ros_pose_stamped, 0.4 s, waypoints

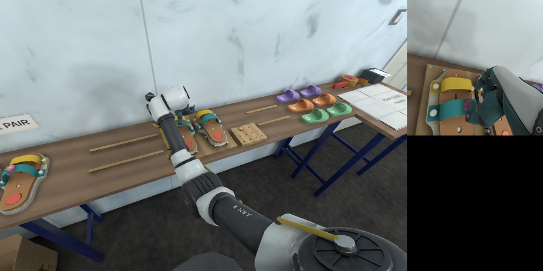R 669 -275 91, 6 -4 -100, 81 -59 7, 17, tips 17 25 106, 17 69 108, 6 43 74, -10 40 66, -22 39 59. Base. Head -30 40. Camera 113 -45 583, 60 -38 -71, -49 -87 5
pose: {position: {x: 0.6690, y: -0.2747, z: 0.0908}, orientation: {x: 0.891, y: 0.453, z: 0.017, w: 0.032}}
gripper: {position: 0.0165}
thumb: {thumb_x: 0.0167, thumb_y: 0.0248, thumb_z: 0.1060}
index: {index_x: 0.0169, index_y: 0.0692, index_z: 0.1079}
middle: {middle_x: 0.0062, middle_y: 0.0434, middle_z: 0.0743}
ring: {ring_x: -0.0101, ring_y: 0.0401, ring_z: 0.0656}
little: {little_x: -0.0216, little_y: 0.0389, little_z: 0.0590}
base: {forward: 0.0000, left: 0.0000, turn_left: 0.000}
head: {pan: -0.518, tilt: 0.698}

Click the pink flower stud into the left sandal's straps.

pose: {position: {x: 0.6679, y: -0.2743, z: 0.0758}, orientation: {x: 0.893, y: 0.449, z: 0.011, w: 0.025}}
gripper: {position: 0.0168}
thumb: {thumb_x: 0.0167, thumb_y: 0.0246, thumb_z: 0.1064}
index: {index_x: 0.0169, index_y: 0.0690, index_z: 0.1078}
middle: {middle_x: 0.0063, middle_y: 0.0434, middle_z: 0.0745}
ring: {ring_x: -0.0102, ring_y: 0.0400, ring_z: 0.0656}
little: {little_x: -0.0213, little_y: 0.0389, little_z: 0.0591}
base: {forward: -0.0002, left: 0.0005, turn_left: 0.000}
head: {pan: -0.515, tilt: 0.699}
